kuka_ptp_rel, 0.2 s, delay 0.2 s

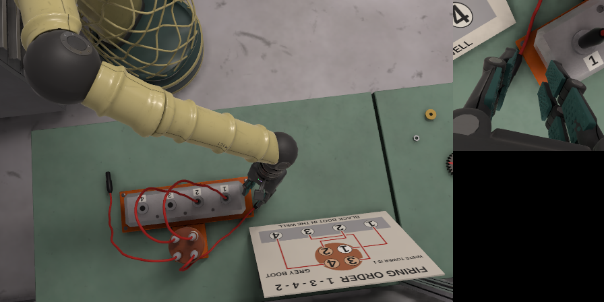R joints 119 40 25 85 -82 -60 -44, 823 -536 105, 2 -38 -92, -97 20 -11, 38. Torso joints 708. Camera 779 -643 1175, -8 16 -98, 89 45 0

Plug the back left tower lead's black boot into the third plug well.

PTP_REL {A1 -3.30, A2 1.50, A3 3.53, A4 -4.99, A5 5.91, A6 -0.84, A7 -4.41}
